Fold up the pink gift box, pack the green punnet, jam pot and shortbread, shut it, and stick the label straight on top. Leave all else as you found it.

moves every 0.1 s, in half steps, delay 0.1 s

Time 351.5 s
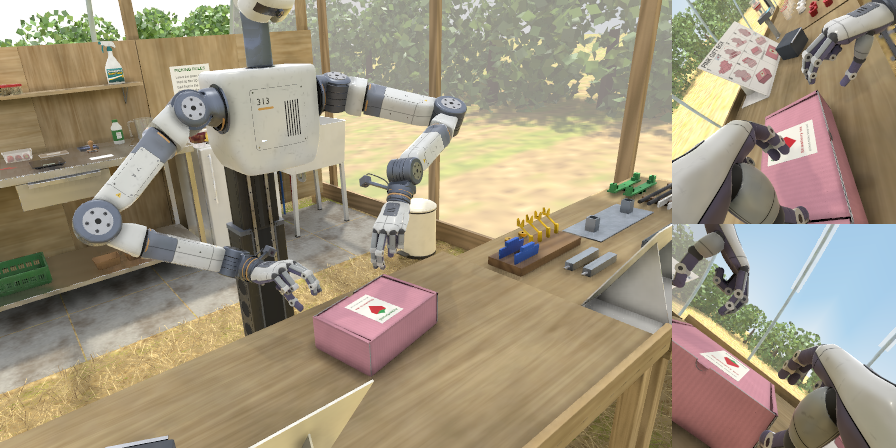C522 R474641486562567459556426463063t515508624i523585626m506586625r490540566l478539560e363590492 L525629512498600491541509591063t515492624i523414625m506414625r490460566l479461559e578562602

R446448419508490512500 L576464572492470504500
R446446417508490512500 L578464572492470504500
R448450421508490512500 L574468566492470504500
R467468449506494508500 L547478543494480502500
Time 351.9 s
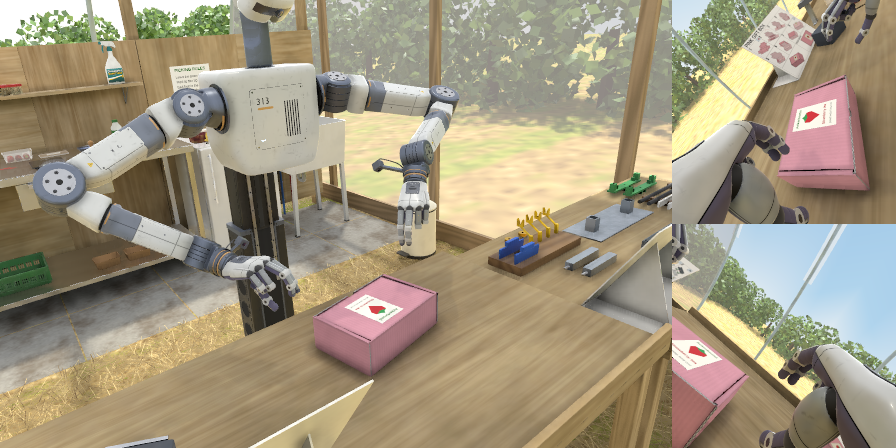C522 R463630470558575467565433464063t515508624i523585626m506586625r490540566l478539560e351568487 L540622527497599485520515597063t515492624i523414625m506414625r490460566l479461559e579557628

R485488478 L518492517
hold
hold
hold
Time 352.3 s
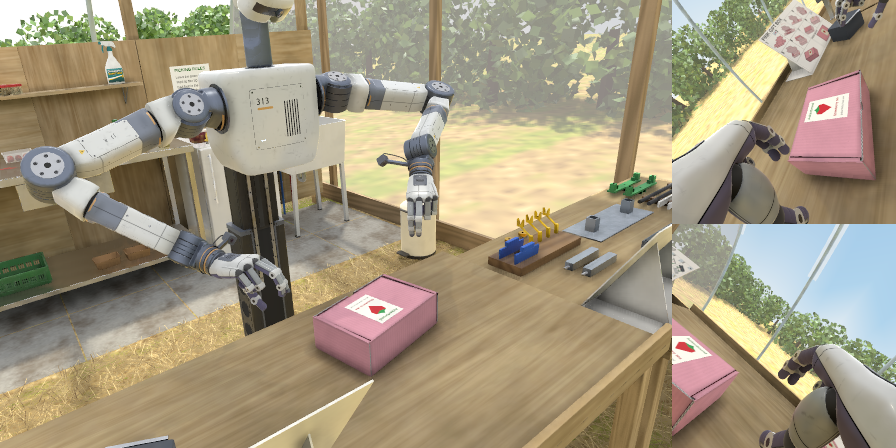C522 R459628466557577470567436463063t515508624i523585626m506586625r490540566l478539560e347560487 L544620530498598483514518597063t515492624i523414625m506414625r490460566l479461559e577554637

hold
hold
R500500504
R500500504
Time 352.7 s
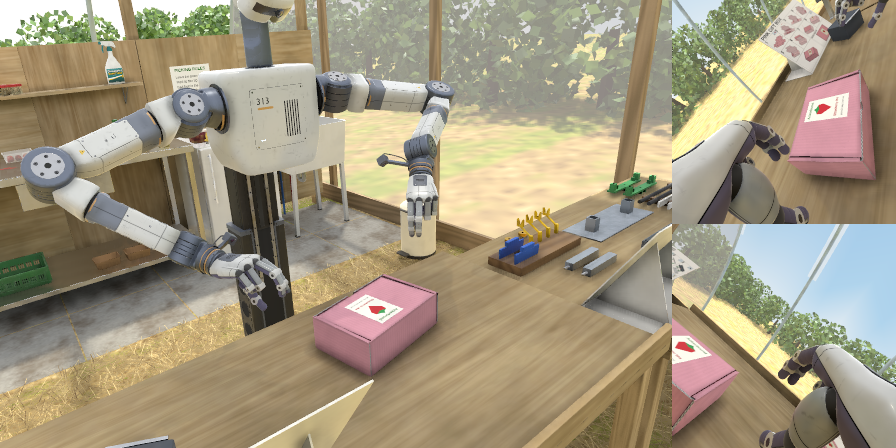C522 R459628466557577470567436464063t515508624i523585626m506586625r490540566l478539560e347561487 L544620530498598483514517597063t515492624i523414625m506414625r490460566l479461559e577554637

hold
hold
L500500502
hold
hold
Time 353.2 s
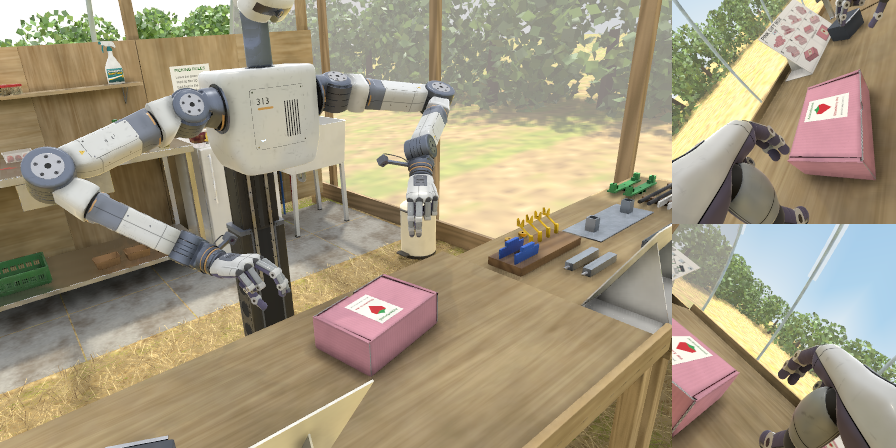C522 R460628466557577470567436463063t515508624i523585626m506586625r490540566l478539560e347561487 L544620530498598483514517597063t515492624i523414625m506414625r490460566l479461559e577554637

hold
hold
hold
hold
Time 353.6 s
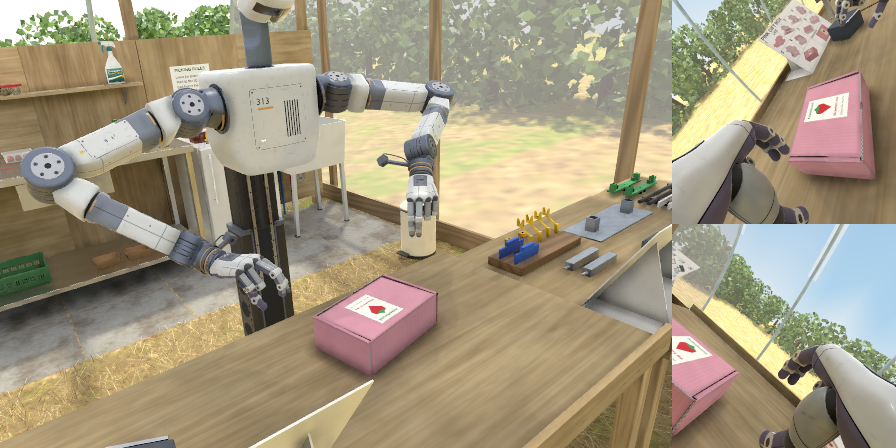C522 R460628466557577470567436463063t515508624i523585626m506586625r490540566l478539560e347561487 L544620530498598483514517597063t515492624i523414625m506414625r490460566l479461559e577554637

hold
hold
hold
hold
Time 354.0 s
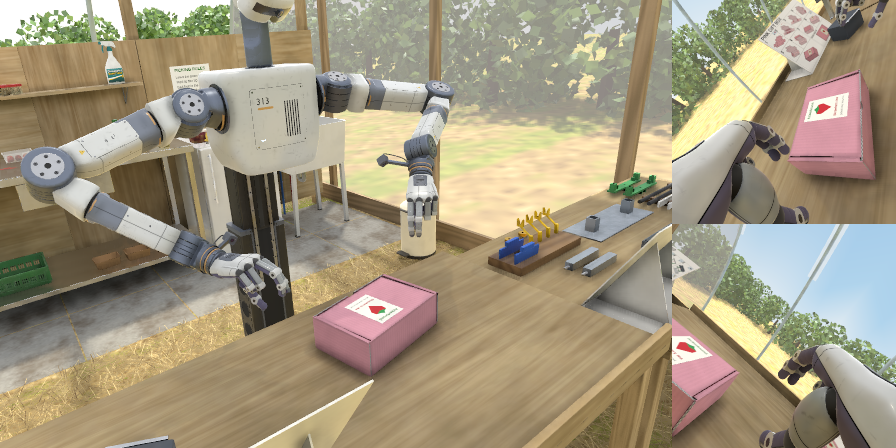C522 R459628466557577470567436463063t515508624i523585626m506586625r490540566l478539560e347561487 L544620530498598483514517597063t515492624i523414625m506414625r490460566l479461559e577554637

done
